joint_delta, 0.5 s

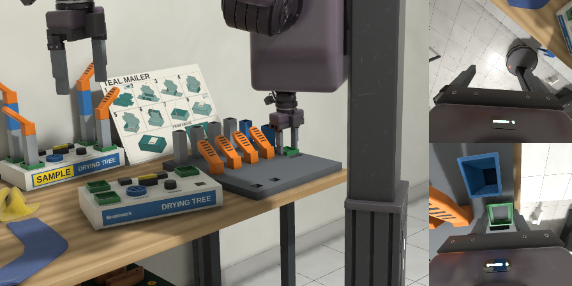R joints 80 92 -129 80 -41 8 -69, 248 -616 40, 0 0 -100, -49 -87 0, 53. L joints 14 136 -5 126 -69 42 126, 335 386 433, 0 0 -100, 0 -100 0, 110. Torso joints 826. Base. Camera -279 1340 616, 36 -90 -26, -93 -36 -4

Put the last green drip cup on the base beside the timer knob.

R508599650608346436485495 L499498498501501496501500 T502 B500500500
